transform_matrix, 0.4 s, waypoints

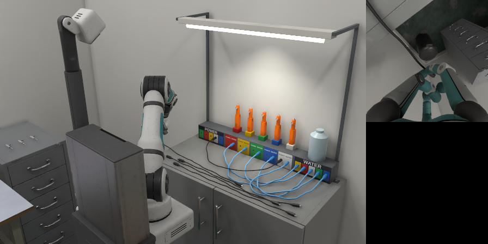R 508 518 49, -7 41 -91, -16 89 42, 39, tips 0 28 100, 6 -1 143, 16 22 108, -16 22 108, -6 -1 143. Base. Camera -586 -856 875, 63 67 -39, 72 -70 -3
matrix: -0.985 -0.156 -0.075 0.508 -0.173 0.894 0.413 0.518 0.003 0.420 -0.907 0.049; gripper: 0.039; thumb: 0.000 0.028 0.100; index: 0.006 -0.001 0.143; middle: 0.016 0.022 0.108; ring: -0.016 0.022 0.108; little: -0.006 -0.001 0.143
base: 0.000 0.000 0.000

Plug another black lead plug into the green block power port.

matrix: -0.993 -0.108 -0.047 0.520 -0.118 0.901 0.417 0.604 -0.002 0.419 -0.908 0.057; index: -0.005 0.000 0.135; middle: 0.016 0.022 0.109; little: 0.005 0.001 0.134
